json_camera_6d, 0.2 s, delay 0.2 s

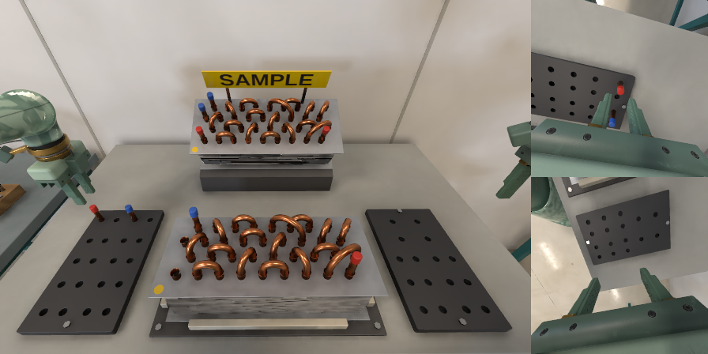R 436 54 402, 0 77 64, -1 -64 77, 70. L -439 42 580, 0 76 65, -1 -65 76, 28. Base. Head 0 41. Camera 526, 0 -76 -65
{"right": {"position": [0.436, 0.054, 0.402], "rotation": [-1.000, 0.006, -0.002, -0.006, -0.643, 0.766], "gripper": 0.070}, "left": {"position": [-0.439, 0.042, 0.580], "rotation": [-1.000, 0.007, -0.001, -0.005, -0.653, 0.757], "gripper": 0.028}, "base": [0.000, 0.000, 0.000], "head": [-0.001, 0.708]}

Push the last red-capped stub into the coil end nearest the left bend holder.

{"right": {"position": [0.436, 0.054, 0.402], "rotation": [-1.000, 0.006, -0.003, -0.006, -0.643, 0.766], "gripper": 0.070}, "left": {"position": [-0.440, 0.057, 0.594], "rotation": [-1.000, 0.005, -0.003, -0.005, -0.657, 0.754], "gripper": 0.028}, "base": [0.000, 0.000, 0.000], "head": [0.000, 0.709]}
